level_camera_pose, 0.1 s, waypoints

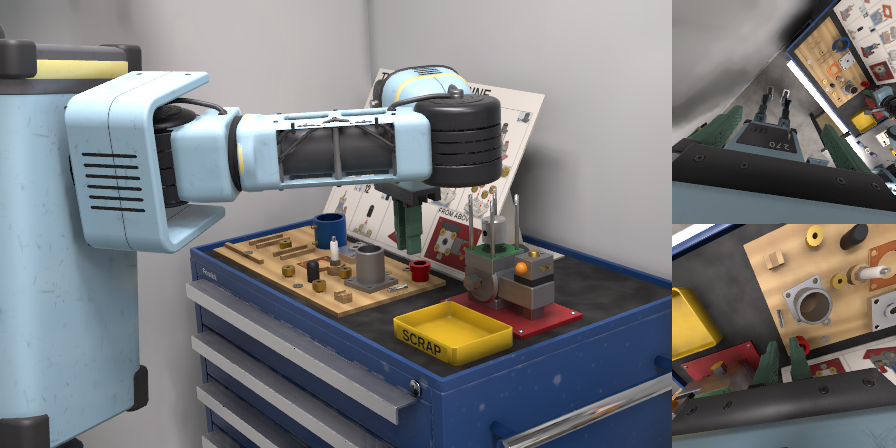R 79 481 1462, 1 100 0, -45 0 89, 16. L -305 80 1588, 0 100 0, 93 0 -38, 110. Base. Camera 558, -2 29 96, 100 6 0
R520620615501600500455500589016 L424520647500600500593500462110 B500500500

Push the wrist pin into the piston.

R519629615500600501456499590016 B499499500
